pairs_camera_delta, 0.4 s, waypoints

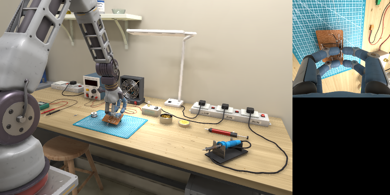R -139 81 1017, 11 83 54, 47 -52 71, 4, tips 19 -10 130, 18 10 130, -18 10 130, -18 -10 131. Base. Camera 441, 3 -95 -31

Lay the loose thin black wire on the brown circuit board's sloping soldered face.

position x=-3 y=-20 z=-13 rotation rx=-0.3 ry=-0.4 rz=-0.5 grip=+6 thumb thumb_x=+0 thumb_y=-4 thumb_z=+0 index index_x=+0 index_y=+4 index_z=+0 middle middle_x=+0 middle_y=+4 middle_z=+0 ring ring_x=+0 ring_y=-4 ring_z=+0 | base forward=+0 left=+1 turn_left=+0.0
